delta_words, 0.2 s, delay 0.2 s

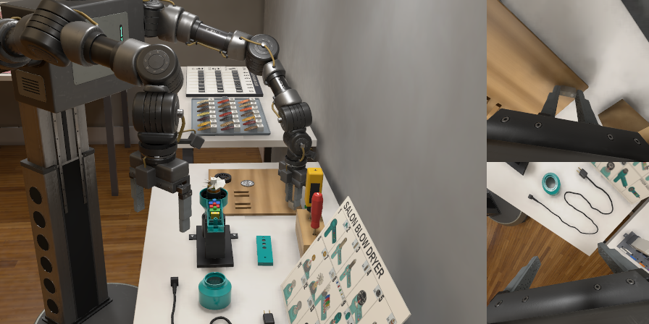R -145 550 922, 0 100 0, 80 0 -60, 110. L 179 861 1547, 0 100 0, 56 0 -83, 30. Base. Camera 900, 1 43 90, 100 -2 0

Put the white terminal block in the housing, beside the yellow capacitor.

R right 0 L left 19 up 53 near 25 ccw 5 close 4 B500500500
